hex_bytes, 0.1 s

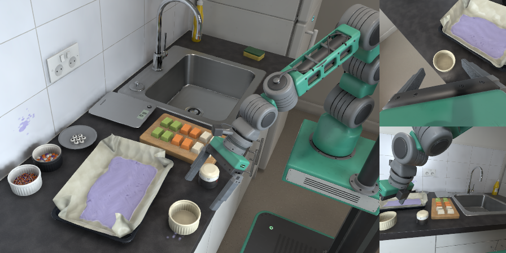R 95 752 681, -48 82 -31, -54 0 84, 110. Camera 867, 5 62 79, 100 -8 0

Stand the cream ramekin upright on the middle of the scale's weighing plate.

7F5804816800800800000
